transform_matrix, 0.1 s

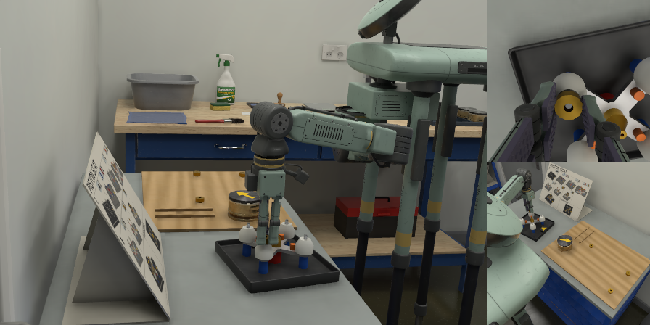R 596 481 953, -2 -1 -100, 0 -100 1, 23. Base. Camera 874 1636 1415, -18 -95 -25, -98 18 5
matrix: 1.000 0.000 -0.017 0.596 -0.001 -1.000 -0.012 0.481 -0.017 0.012 -1.000 0.953; gripper: 0.023
base: 0.000 0.000 0.000

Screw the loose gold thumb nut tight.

matrix: 0.934 -0.357 0.000 0.601 -0.357 -0.934 -0.003 0.480 0.001 0.003 -1.000 0.952; gripper: 0.013
